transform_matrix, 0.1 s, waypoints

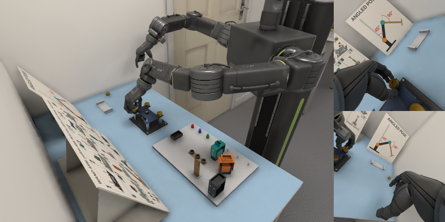R 473 -341 151, 0 0 -100, 100 0 0, 42, tips 13 2 105, 12 76 106, 5 37 62, -8 34 56, -18 33 50. L 576 -99 51, 0 0 -100, -99 -13 0, 23, tips 12 -21 105, 20 -57 105, 5 -57 105, -8 -34 55, -17 -33 50. Base. Camera 634 656 557, -21 -79 -57, -96 29 -4
right matrix: -0.003 1.000 -0.001 0.473 1.000 0.003 -0.003 -0.341 -0.003 -0.001 -1.000 0.151; gripper: 0.042; thumb: 0.013 0.002 0.105; index: 0.012 0.076 0.106; middle: 0.005 0.037 0.062; ring: -0.008 0.034 0.056; little: -0.018 0.033 0.050
left matrix: 0.128 -0.992 -0.001 0.576 -0.992 -0.128 -0.002 -0.099 0.002 0.001 -1.000 0.051; gripper: 0.023; thumb: 0.012 -0.021 0.105; index: 0.020 -0.057 0.105; middle: 0.005 -0.057 0.105; ring: -0.008 -0.034 0.055; little: -0.017 -0.033 0.050
base: 0.000 0.000 0.000

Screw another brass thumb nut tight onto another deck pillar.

right matrix: -0.003 1.000 -0.001 0.473 1.000 0.003 -0.004 -0.340 -0.004 -0.001 -1.000 0.151; gripper: 0.043; thumb: 0.012 0.001 0.105; index: 0.012 0.077 0.105; ring: -0.008 0.033 0.056; little: -0.017 0.033 0.050
left matrix: 0.113 -0.994 0.001 0.571 -0.994 -0.113 0.002 -0.101 -0.002 -0.001 -1.000 0.051; thumb: 0.014 -0.022 0.104
